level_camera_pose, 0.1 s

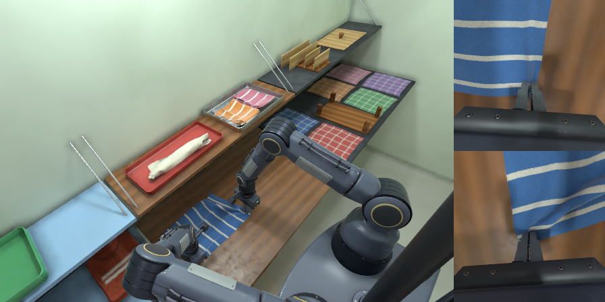R -7 999 654, -5 100 -5, -72 0 69, 2. L -216 999 433, 5 100 5, 72 0 -69, 5. Base. Camera 1013, -7 69 73, 100 10 0
R498750414495600495428500569002 L446750358505600505572500431005 B500500500

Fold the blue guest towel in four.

R499750413495600495428500569000 L446750358505600505572500431002
